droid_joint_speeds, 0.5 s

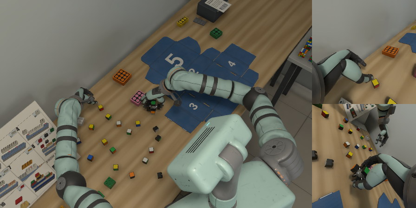R joints 65 43 -46 90 91 -73 14, 579 -84 60, 0 0 -100, 55 84 0, 50, tips 13 9 104, 20 71 105, 6 71 105. L joints 71 34 -40 53 88 -53 43, 730 121 69, -1 -58 -82, -100 1 1, 18, tips 13 -18 104, 13 -61 106, 5 -36 62. Torso joints 184. Base. Camera -49 246 1185, 47 -26 -84, -49 -87 -1

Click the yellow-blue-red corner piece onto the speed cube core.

[0.00, -0.12, -0.15, 0.38, -0.78, -0.48, 1.80, 0.56, -0.001, -0.010, 0.008, -0.001, 0.005, 0.002, 0.001, 0.005, 0.004, 0.00, 0.00, 0.00, -0.01, 0.00, 0.00, 0.00, 0.78, 0.000, 0.000, 0.000, 0.000, 0.000, 0.000, 0.000, 0.000, 0.000, 0.001, 0.000, 0.000, 0.000]
